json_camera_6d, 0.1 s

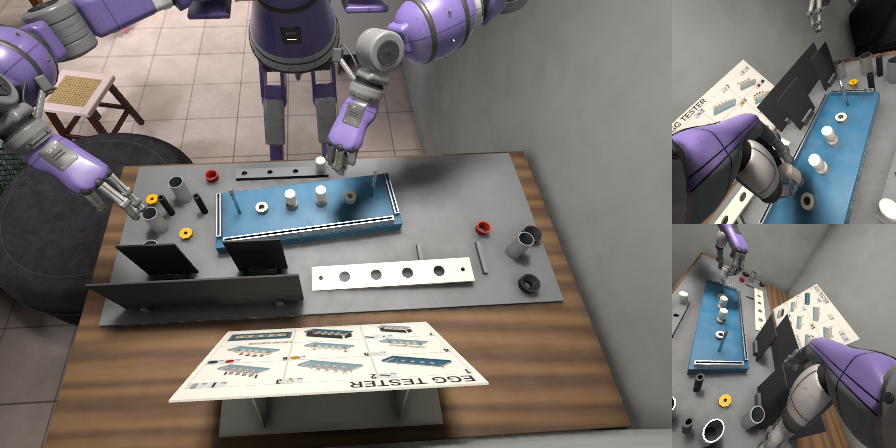R -404 -49 671, -1 49 87, 88 42 -23, 96, tips 15 -12 123, 23 106 124, 6 106 125, -10 40 66. L 13 -135 780, -2 50 87, 45 -77 45, 18, tips 15 -28 124, 24 -61 125, 6 -62 126, -10 -42 59. Base. Camera 797, 1 -49 -87
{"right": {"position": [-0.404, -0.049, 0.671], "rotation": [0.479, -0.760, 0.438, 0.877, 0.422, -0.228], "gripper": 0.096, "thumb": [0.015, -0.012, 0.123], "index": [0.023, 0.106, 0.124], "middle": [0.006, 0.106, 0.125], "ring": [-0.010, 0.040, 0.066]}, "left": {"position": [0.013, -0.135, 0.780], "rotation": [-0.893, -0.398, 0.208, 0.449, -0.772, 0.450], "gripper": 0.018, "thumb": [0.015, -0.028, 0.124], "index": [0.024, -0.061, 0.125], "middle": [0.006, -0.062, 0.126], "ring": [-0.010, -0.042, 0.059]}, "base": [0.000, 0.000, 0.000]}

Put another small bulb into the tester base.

{"right": {"position": [-0.404, -0.049, 0.671], "rotation": [0.479, -0.760, 0.439, 0.878, 0.422, -0.228], "gripper": 0.096, "thumb": [0.015, -0.012, 0.123], "index": [0.023, 0.106, 0.124], "middle": [0.006, 0.106, 0.125], "ring": [-0.010, 0.040, 0.066]}, "left": {"position": [0.033, -0.120, 0.793], "rotation": [-0.897, -0.388, 0.212, 0.442, -0.776, 0.449], "gripper": 0.004, "thumb": [0.015, -0.034, 0.123], "index": [0.024, -0.060, 0.125], "middle": [0.006, -0.059, 0.124], "ring": [-0.010, -0.042, 0.060]}, "base": [0.000, 0.000, 0.000]}
